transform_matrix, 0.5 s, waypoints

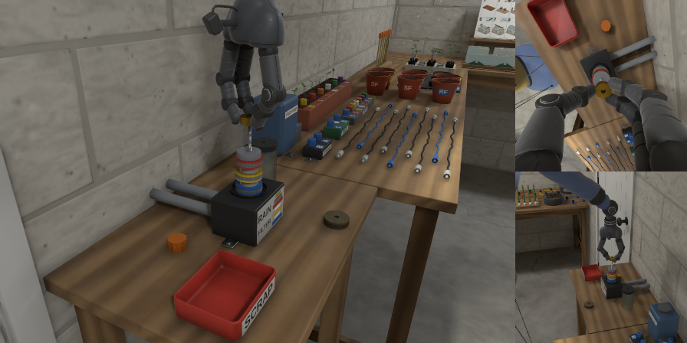R 694 54 218, 5 -1 -100, 98 -18 5, 16, tips 0 -19 176, 15 20 178, -15 18 178. Camera 272 492 398, 61 -67 -42, -73 -68 2
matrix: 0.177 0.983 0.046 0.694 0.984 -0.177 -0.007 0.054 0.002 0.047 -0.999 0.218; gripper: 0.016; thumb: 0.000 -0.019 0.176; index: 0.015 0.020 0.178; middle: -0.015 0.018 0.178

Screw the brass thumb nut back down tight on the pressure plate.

matrix: 0.177 0.983 0.053 0.694 0.984 -0.177 -0.003 0.052 0.006 0.053 -0.999 0.208; gripper: 0.002; thumb: 0.000 -0.013 0.174; index: 0.015 0.015 0.176; middle: -0.015 0.012 0.176
